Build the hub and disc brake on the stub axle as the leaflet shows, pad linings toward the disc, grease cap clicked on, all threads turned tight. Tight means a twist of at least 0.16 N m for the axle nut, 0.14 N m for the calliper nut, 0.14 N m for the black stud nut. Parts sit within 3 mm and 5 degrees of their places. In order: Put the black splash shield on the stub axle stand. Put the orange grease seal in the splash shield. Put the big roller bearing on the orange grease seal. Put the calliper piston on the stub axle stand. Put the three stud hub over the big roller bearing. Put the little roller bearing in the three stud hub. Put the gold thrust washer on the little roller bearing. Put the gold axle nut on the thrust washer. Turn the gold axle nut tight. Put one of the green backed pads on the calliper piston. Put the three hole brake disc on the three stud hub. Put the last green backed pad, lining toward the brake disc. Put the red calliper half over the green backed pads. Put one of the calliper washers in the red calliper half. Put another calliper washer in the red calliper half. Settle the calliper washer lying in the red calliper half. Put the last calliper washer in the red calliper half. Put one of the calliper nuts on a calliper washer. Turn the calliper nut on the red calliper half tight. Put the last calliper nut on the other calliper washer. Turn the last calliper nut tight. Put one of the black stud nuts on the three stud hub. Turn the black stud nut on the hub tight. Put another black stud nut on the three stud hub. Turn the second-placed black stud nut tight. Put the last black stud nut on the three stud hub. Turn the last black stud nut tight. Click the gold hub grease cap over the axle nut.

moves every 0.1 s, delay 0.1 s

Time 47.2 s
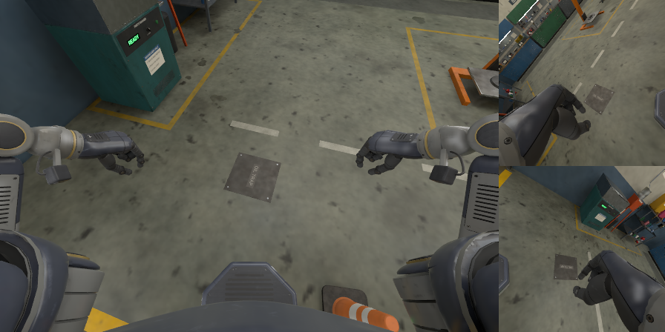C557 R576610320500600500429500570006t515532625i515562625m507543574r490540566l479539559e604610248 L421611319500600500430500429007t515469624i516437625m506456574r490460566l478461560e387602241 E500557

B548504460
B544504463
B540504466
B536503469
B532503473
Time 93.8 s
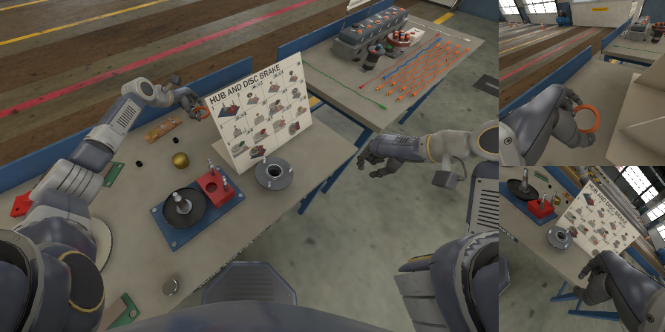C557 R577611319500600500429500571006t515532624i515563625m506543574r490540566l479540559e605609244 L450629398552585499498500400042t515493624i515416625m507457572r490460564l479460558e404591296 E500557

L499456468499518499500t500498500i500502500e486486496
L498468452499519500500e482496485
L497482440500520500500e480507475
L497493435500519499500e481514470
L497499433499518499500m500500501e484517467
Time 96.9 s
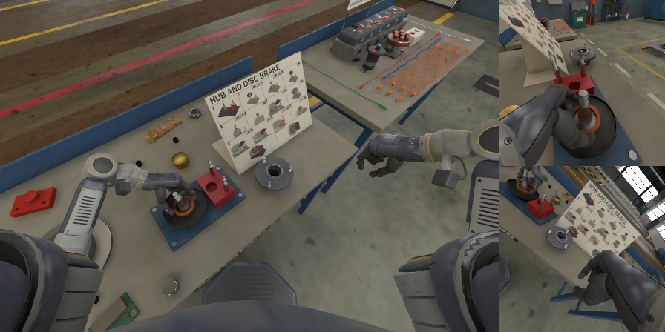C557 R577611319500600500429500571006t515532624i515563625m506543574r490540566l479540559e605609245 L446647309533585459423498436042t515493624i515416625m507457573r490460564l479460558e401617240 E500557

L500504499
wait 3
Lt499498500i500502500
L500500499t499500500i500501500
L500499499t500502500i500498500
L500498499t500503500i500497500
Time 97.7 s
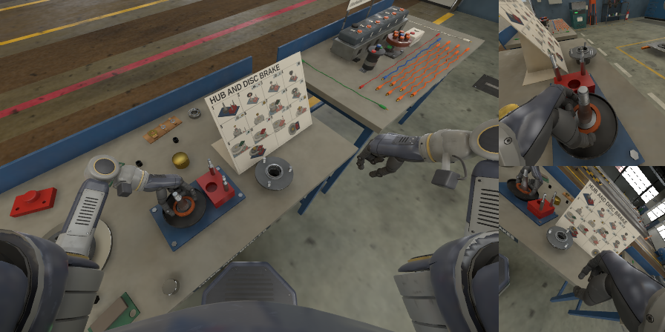C557 R577611319500600500429500571006t515532624i515563625m506543574r490540566l479540559e605609245 L446649309533585459423498436043t515494624i515415625m507457573r490460564l479460558e402617240 E500557

L500492499t500504500i500496500
L500485499t500505500i500493500
L500476499t500503500i500495500m500500501r500500501l500500501
L500467499t500501500
L500458499r500500501l500501501e485487510
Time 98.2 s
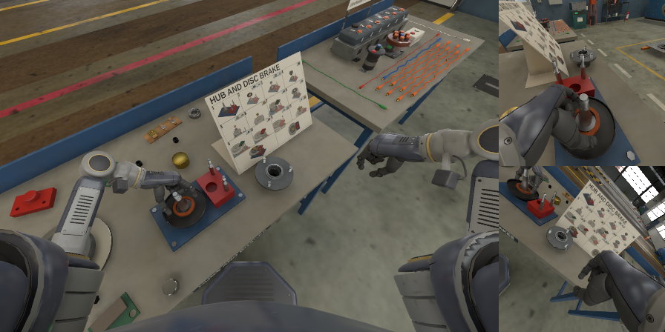C557 R577611319500600500429500571006t515532624i515563625m506543574r490540566l479540559e605609245 L446643309533585459423498436052t515499624i515408625m507457573r490460564l479460558e400616240 E500557

L500454499r500500501e482484513
L500461499e485486512
L500473499
L500486499
hold
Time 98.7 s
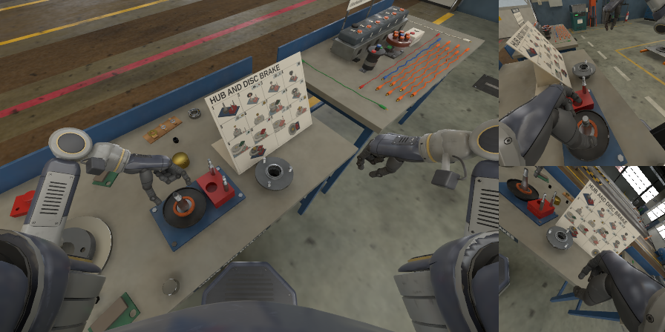C557 R577611319500600500429500571006t515532624i515563625m506543574r490540566l479540559e605609245 L446623309532585459423498436052t515499624i515408625m507457574r490460566l479461559e393609246 E500557

L500499499
hold
L500500499t500494500i500506500
L501500498t500486500i500514500
L501500497t500487500i500514500
Lt500493500i500507500
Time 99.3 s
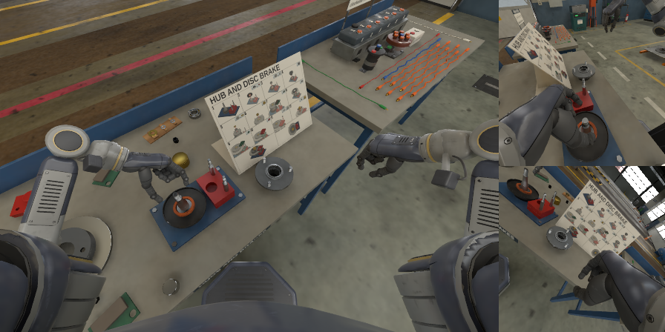C557 R577611319500600500429500571006t515532624i515563625m506543574r490540566l479540559e605609245 L446621308533585459423498436038t515490624i515418625m507457574r490460566l479461559e393609246 E500557

Lt501479497i502520497m500500498r500500498l500499498
Lt500501500i500501500m500500501r499500500l501500500
Lt501483497i502517497m500500499r500500499l500500499
Lt500507501i499491501m499500501r500500501l500500501
L500500498i499492501l500500501
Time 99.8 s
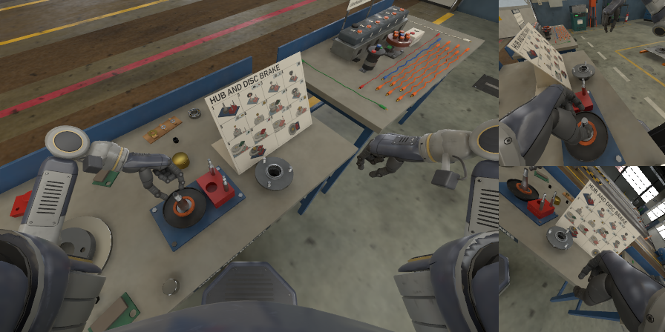C557 R577611319500600500429500571006t515532624i515563625m506543574r490540566l479540559e605609245 L446621308533585459423498436014t516474623i517435624m507457573r490460565l479461559e393609246 E500557

L500506498t499510502
L500512499
L500515499
L500516499
L500516499
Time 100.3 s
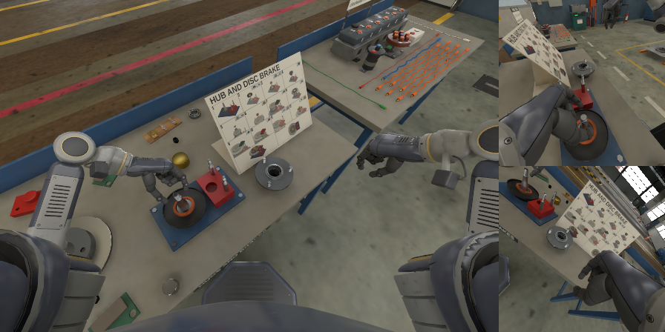C557 R577611319500600500429500571006t515532624i515563625m506543574r490540566l479540559e605609245 L446627308533585459423498436029t515484625i515423625m506457574r490460566l479461560e395611244 E500557

L500517499
L500516499
L500516499e503503496
L499516499500500500500e503502496
L499517499e505503497
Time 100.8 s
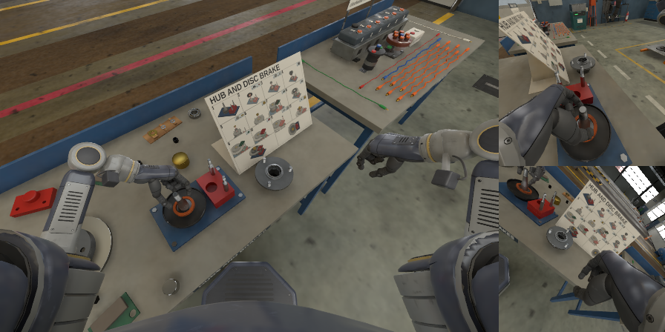C557 R577611319500600500429500571006t515532624i515563625m506543574r490540566l479540559e605609245 L446636308533585459423498436029t515484625i515423625m506457574r490460566l479461560e398614242 E500557

L500517500
L500516499
L499515499
L500513499
L500508499
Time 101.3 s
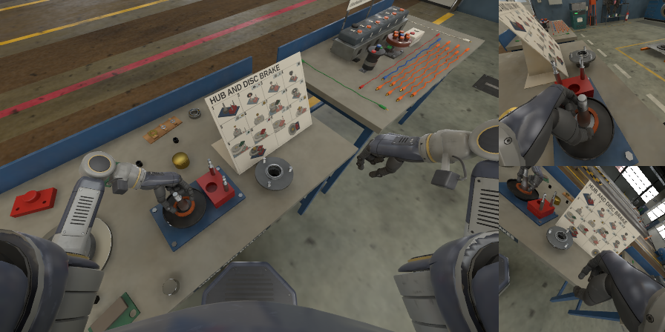C557 R577611319500600500429500571006t515532624i515563625m506543574r490540566l479540559e605609245 L446645308533585458423498436029t515484625i515423625m506457574r490460566l479461560e401616240 E500557

hold
Lt499499499
Li499500500
L500502499
L501504498
L502506497
L502507497t498498500
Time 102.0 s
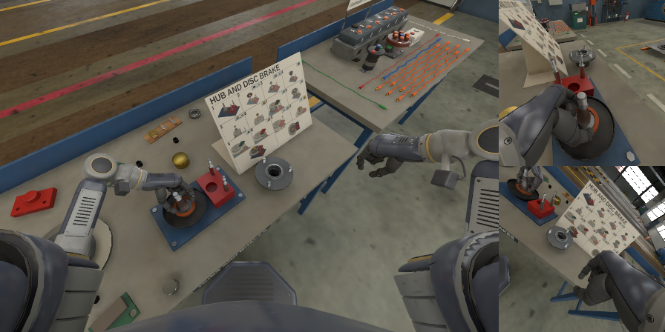C557 R577611319500600500429500571006t515532624i515563625m506543574r490540566l479540559e605609245 L446646308533585459423499436030t516485624i515423625m506457574r490460566l479461560e402617239 E500557

L502506497
L501506497
L501507497
L501508496i499499501
L501508495t497497500
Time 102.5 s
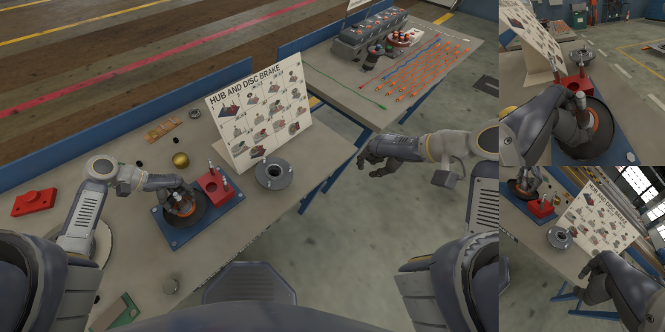C557 R577611319500600500429500571006t515532624i515563625m506543574r490540566l479540559e605609245 L447647308533585459424499436030t516485624i515423625m506457574r490460566l479461560e403617239 E500557

L501508494
L502508494
L503508495t497497500
L503508496
hold
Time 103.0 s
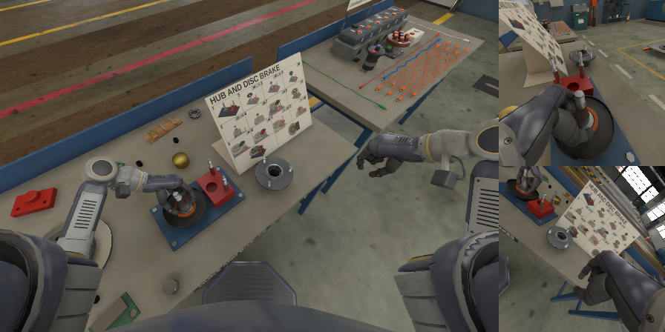C557 R577611319500600500429500571006t515532624i515563625m506543574r490540566l479540559e605609245 L447647308534585460424500435029t515484624i514423626m506457574r490460566l479461560e403618238 E500557

L502508496
Lt498497500
hold
Lt498496500i500499500
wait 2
L502508496
L500499499500500500500t499500500i500494500
L501494498498501501500t499510500i500484500
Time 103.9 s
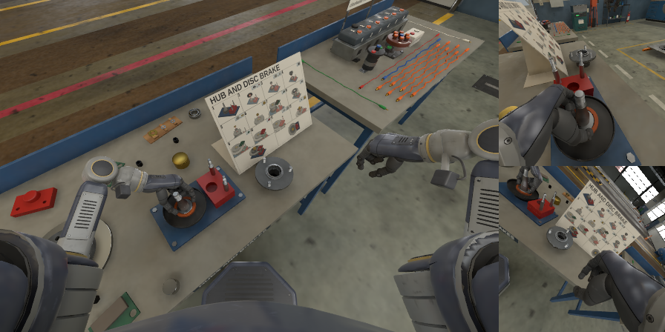C557 R577611319500600500429500571006t515532624i515563625m506543574r490540566l479540559e605609245 L447647308534585460424500435030t514485625i515423625m506457574r490460566l479461560e404618238 E500557

L502488497t500516500i500482500
L501475498t501513500i500491500
L500463500499501501500t502506500i500499500
L499458500e481485516
L499459500499501500500e481484515
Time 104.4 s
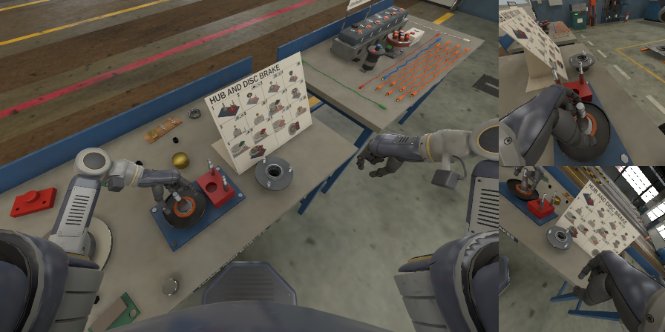C557 R577611319500600500429500571006t515532624i515563625m506543574r490540566l479540559e605609245 L447637307533585458423498436052t514499625i515406625m506457574r490460566l479461560e400615241 E500557

L499466500
L500476500
L500487499
L500496499500500500500
hold
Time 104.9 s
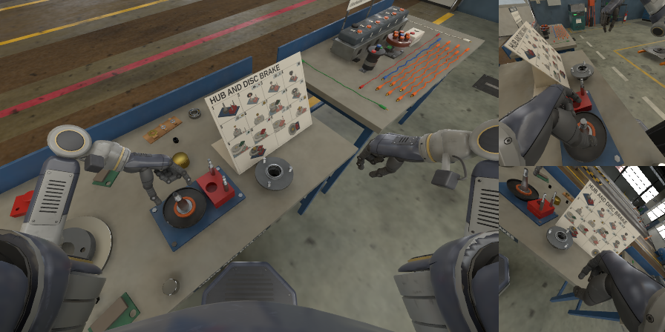C557 R577611319500600500429500571006t515532624i515563625m506543574r490540566l479540559e605609245 L447621308532585457423497437052t515499625i515407625m506457574r490460566l479461560e393610247 E500557

hold
hold
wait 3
R491499495 L502496498504499503500
R481499491 L504492496508498506500
R467500484 L506488494513497511500
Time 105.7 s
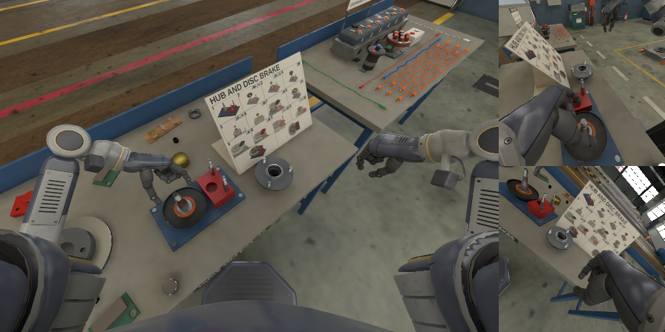C557 R576611318500600500429500571006t515532624i515563625m506543574r490540566l479540559e604610245 L447621308531586459423497436052t515499625i515407625m506457574r490460566l479461560e393609246 E500557

R456500479 L508485493518497515500
R452499478e488510501 L509484493520496516500
R453499479e491507504 L509484493520496515500
R463500483e494505505 L508487494516497512500
R476500488e500500503 L505491496510498508500
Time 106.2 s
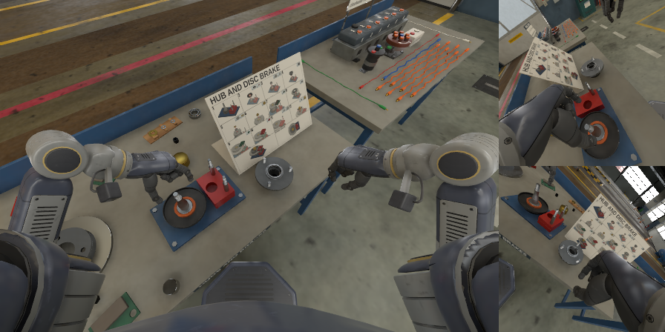C557 R554611309500600501429500571006t515532624i515563625m506543574r490540566l479540559e599615245 L451614306508599490428499431052t515499625i515407625m506457574r490460566l479461560e392608243 E500557

R488500494e503498501 L503495497505499504500
hold
hold
hold
hold
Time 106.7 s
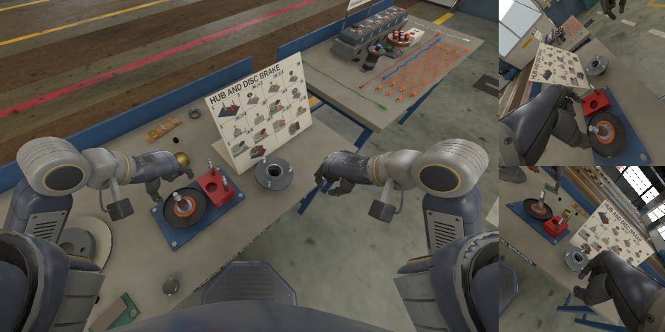C557 R547611305500600500429500571006t515532624i515563625m506543574r490540566l479540559e599615246 L452611305500600500429500429052t515499625i515407625m506457574r490460566l479461560e391607244 E500557

B501499500
B508495500
B522488499
L502500502 B535481499
B541477499
L504501506499500501500 B540478499
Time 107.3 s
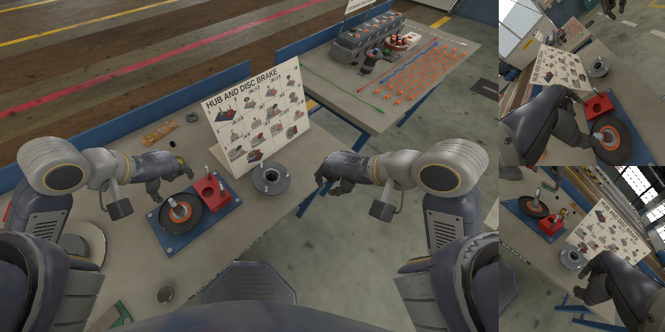C557 R548610306501600501429500570006t515532624i515563625m506543574r490540566l479540559e600615249 L452611306501600501429501429052t515499625i515407625m506457574r490460566l479461560e392607246 E500557

L501500500 B532482499
B517490500
hold
hold
hold
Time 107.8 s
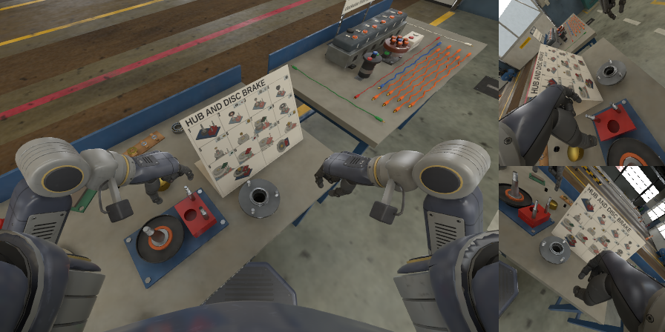C557 R546611304500600500429500570006t515532624i515563625m506543574r490540566l479540559e597615243 L451611304500600499429499429052t515499625i515407625m506457574r490460566l479461560e389607241 E500557

hold
hold
hold
hold
hold
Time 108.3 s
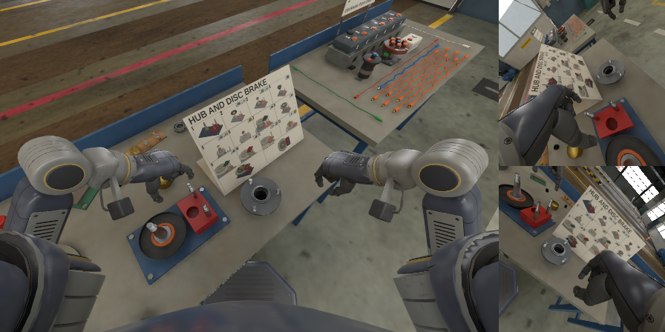C557 R547611305500600500429500571006t515532624i515563625m506543574r490540566l479540559e599615246 L452611305500600500429500429052t515499625i515407625m506457574r490460566l479461560e390607243 E500557

hold
R501500500 L500499500500499500500t500501500i500501500
R509500504 L499493503500496499500t500498500i500505500
R518500508 L497489508500491497500t501480500i501521500m501500498r500500498l500500498
R531499514 L492494523500486496500t500498500i500502500m500499500r500500501l501500500
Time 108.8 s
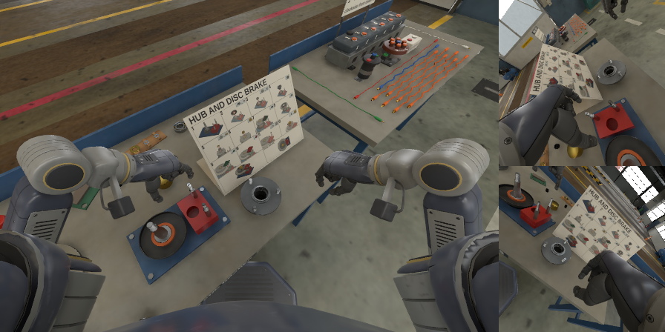C557 R549611306500600500429500570006t515532624i515563625m506543574r490540566l479540559e599615246 L452610306501600500431500428051t515499625i515409625m506457574r490460566l479461560e390606245 E500557

R542499519 L487503540500481495500t500502499i500495500r500500501
R547499522 L483512552500479494500l500500501
R545500521 L481520556500479494500m500500501e508507512
R535500516 L481524557500477493500e509508512
R523499510 L480524557500474493500e512509515
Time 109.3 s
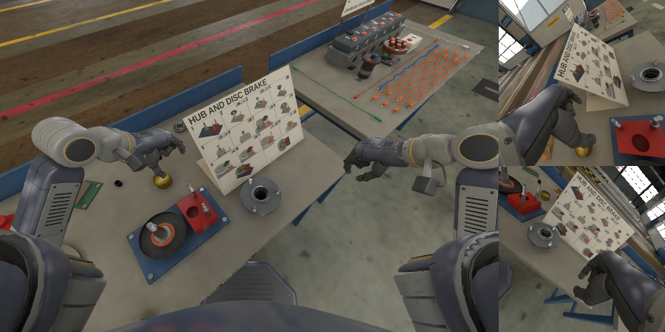C557 R570611317500600500429500570006t515532624i515563625m506543574r490540566l479540559e604610245 L445613328511599501459505409047t515496624i515411626m506456574r490460566l479461560e392608252 E500557

R511499504 L480525556501472493500e514509518
L480525556501471493500e514508521
L481525556501472492500e513505525
L481525557501472492500e513501529
L481525557501473493500e513498532
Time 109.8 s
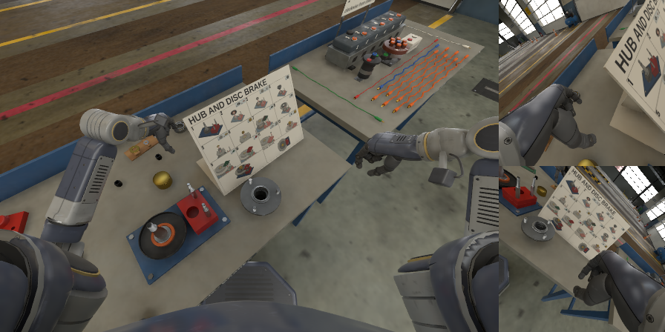C557 R576611320500600500429500571006t515532624i515563625m506543574r490540566l479540559e606608245 L435627359523597508509506401047t515496624i515410626m506456574r490460566l478461560e398611263 E500557

L481525557501474494500e514494535
L481525556500477494500e515490538
L482526555501480495500e516486540
L484528549501482496500
R500499499 L487529540501484496500
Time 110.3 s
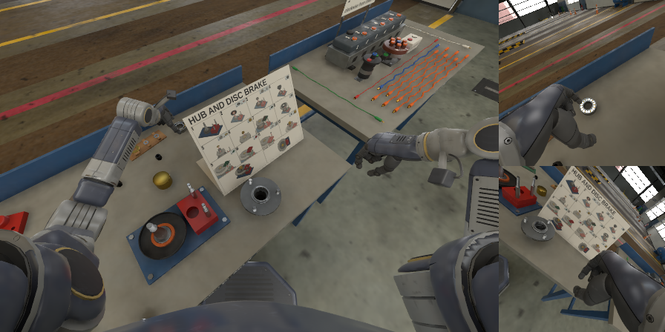C557 R576611320500600500429500571006t515532624i515563625m506543574r490540566l479540559e606609245 L425641391529594519551502414047t515496624i515410626m506456574r490460566l478461560e405607282 E500557

L492526525501490498500
L495521512501495500500
L497511504501498500500
L499503500
hold
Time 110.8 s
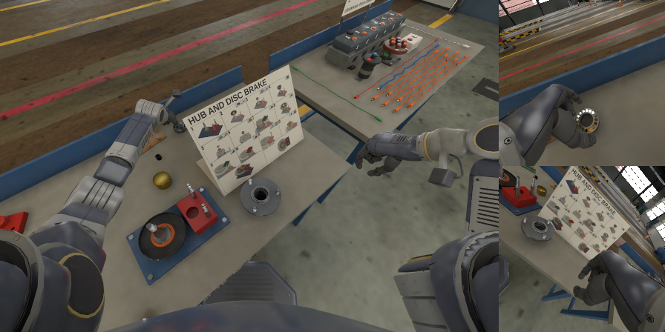C557 R576611319500600500429500571006t515532624i515563625m506543574r490540566l479540559e605608245 L420653403529593524565500424047t515496624i515410626m506456574r490460566l478461560e412603292 E500557

hold
hold
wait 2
L500498499
hold
hold
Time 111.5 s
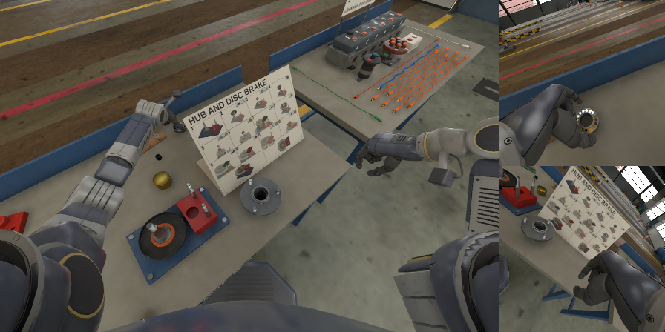C557 R576611319500600500429500571006t515532624i515563625m506543574r490540566l479540559e606608245 L420653403529593524565500424047t515496624i515410626m506456574r490460566l478461560e413604292 E500557

hold
L500506499
L500513499
L500516499
L500515499
L500509499
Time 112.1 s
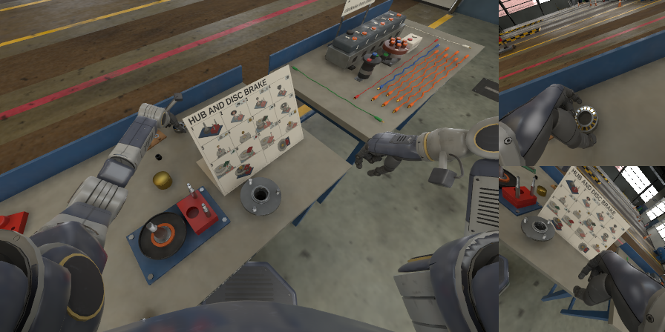C557 R576611320500600500429500571006t515532624i515563625m506543574r490540566l479540559e606608245 L421657404529593524564500424047t515496624i515410626m506456574r490460566l478461560e414604292 E500557

hold
hold
Lt500494500i500504500
hold
hold
Lt499495500i500504500
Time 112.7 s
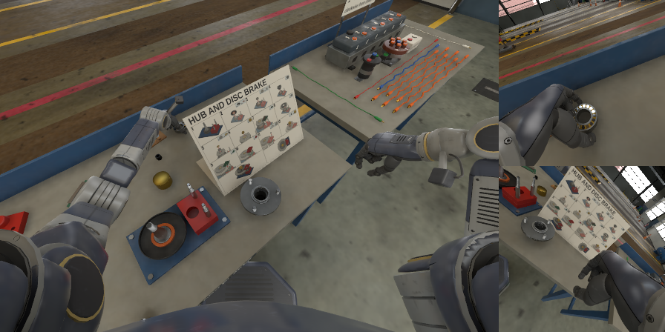C557 R576611320500600500429500571006t515532624i515563625m506543574r490540566l479540559e606609245 L421660404529593524564500424043t516493624i515412626m506456574r490460566l478461560e415605292 E500557

Lt499495500i500504500
Lt499495500i500504500
Li500504500
Lt500496500i500504500
Li500505500
Lt500501500i499500500
Lt500484498i501516498m500500498r500500498l501500499
Lt502467493i503532493m500500497r500500497l501500497
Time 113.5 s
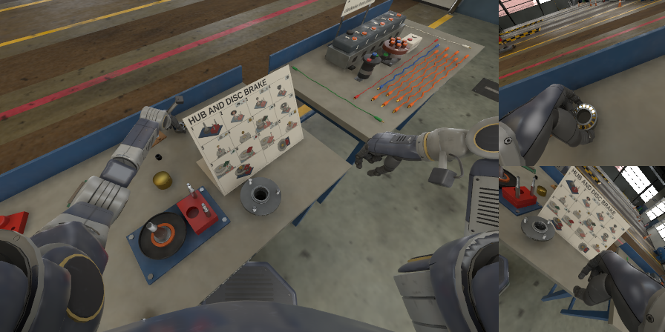C557 R576611320500600500429500571006t515532624i515563625m506543574r490540566l479540559e606608245 L421660404529593524564500424036t516488624i515418626m506456574r490460566l478461560e415604292 E500557

Lt503455485i505543485m500500497r500500497
Lt503456486m500500497r500500497l501500497
Lt503454484i504544483m500500497r500500497
Lt504455484i502545483m500500497r500500497l500500498
Lm501500497r500500497l500500498
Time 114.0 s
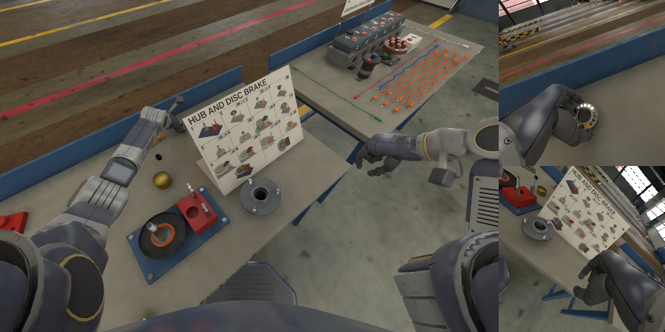C557 R576611320500600500429500571006t515532624i515563625m506543574r490540566l479540559e605609245 L421660404529593524565500424031t515484624i519420626m506456569r490460561l479461556e415604292 E500557

hold
Lt505456484m500500497r500499497l500499498
L499496498
L499487498500501500500m500500497l500499498
L499472500500503500500e490492501
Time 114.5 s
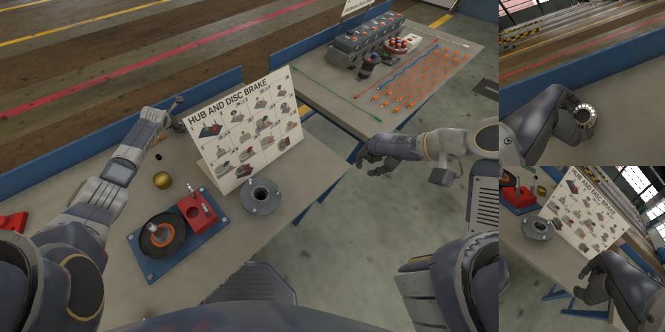C557 R576611320500600500429500571006t515532624i515563625m506543574r490540566l479540559e606608245 L421659403529593524564500424031t516484624i513420625m506456565r490459558l479460553e414605292 E500557

L499457500500504500500m500499498r499499499l500499499e487488502
L499448499501505500500e487487503
L500445499501506500500e487485504
L500445499500506500500t504456484r500498499l500499499e488481507
L500445500499507500500e490478509
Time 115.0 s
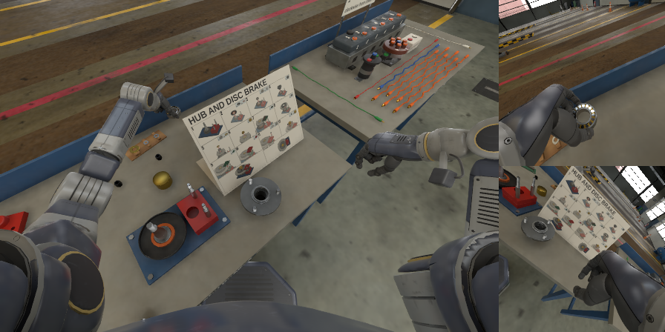C557 R576611319500600500429500571006t515532624i515563625m506543574r490540566l479540559e606608245 L421635403530593522558501418031t516484624i513419625m506455563r490459557l478459551e408599292 E500557

L500445500500507500500e491477510
L499445499500507500500e492476510
L501445495500508500500e492476509
L504446491500509499500t503456484e492477506
L510450482500510499500e491482502
